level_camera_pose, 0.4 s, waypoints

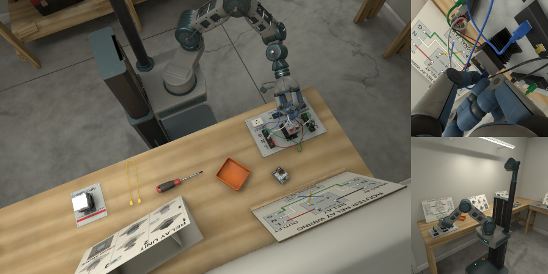R 281 1036 510, 23 42 -88, 95 12 30, 0, tips 0 -10 158, -23 0 98, 0 9 154, 12 0 135. Base. Camera 1996, -7 92 38, 100 7 0
R570759378523542412595512530000t500500500i500500500m500500500r500500500 B500500500

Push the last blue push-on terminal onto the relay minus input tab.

R570760378523543413594512531000t500515492i499500501m500489494r502500499 B501500500
